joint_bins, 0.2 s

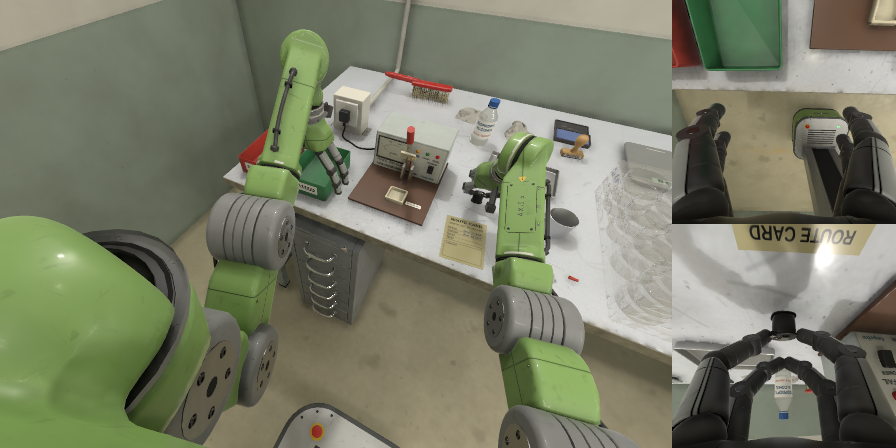R joints -12 45 21 44 152 89 66, 798 -46 62, 57 10 -82, -17 98 0, 25, tips 18 -20 146, 18 21 147, -18 6 146, -18 -6 146. L joints 16 19 95 3 73 -163 147, 545 327 151, 0 0 -100, 0 -100 0, 126, tips 18 74 147, 18 -74 147, -18 -74 147, -18 74 147. Torso joints 545. Camera 103 37 606, 56 29 -77, 46 -89 0

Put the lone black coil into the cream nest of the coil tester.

125 116 140 139 120 142 125 21 128 129 128 128 127 128 128 127 128 128 129 128 128 128 128 128 128 128 128 255 128 128 128 128 128 128 128 128 128 128 128 128 128
